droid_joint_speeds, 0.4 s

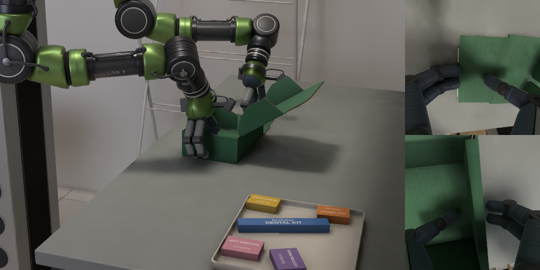R joints -19 -13 107 26 -71 111, 408 -85 8, 16 -14 -98, -17 -98 11, 40, tips 0 -29 130, 12 28 131, -12 28 131. L joints 13 4 87 45 -105 76, 461 213 2, -2 -11 -99, -14 -98 12, 35, tips 0 26 129, 12 -26 130, -12 -26 130. Torso joints 718. Base. Camera 701 -1410 558, -21 91 -35, 97 23 2

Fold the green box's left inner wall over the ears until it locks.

[0.00, 0.00, 0.00, 0.00, 0.00, 0.00, 0.56, 0.000, -0.003, -0.002, 0.000, 0.000, 0.000, 0.000, 0.000, 0.000, -0.01, 0.00, 0.02, 0.01, 0.00, 0.02, 0.74, 0.000, 0.000, 0.000, 0.000, 0.004, 0.000, 0.000, 0.004, 0.001, 0.000, 0.000, 0.000, 0.000]
